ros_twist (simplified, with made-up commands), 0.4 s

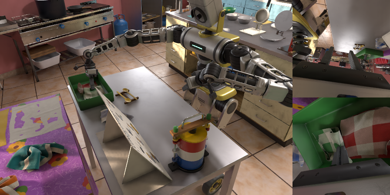R 594 -406 49, 15 29 -95, -9 -95 -30, 3. L 278 140 207, -13 -70 -71, 98 -18 0, 48. Base. Camera 920 800 757, -43 -71 -56, -84 53 -4

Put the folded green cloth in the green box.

right_twist: {linear: {x: 0.000, y: -0.004, z: -0.004}, angular: {x: 0.00, y: 0.00, z: 0.00}}
right_gripper: {position: 0.004}
left_twist: {linear: {x: 0.000, y: 0.000, z: 0.000}, angular: {x: 0.00, y: 0.00, z: 0.00}}
left_gripper: {position: 0.048}
cmd_vel: {linear: {x: 0.000, y: 0.000}, angular: {z: 0.000}}
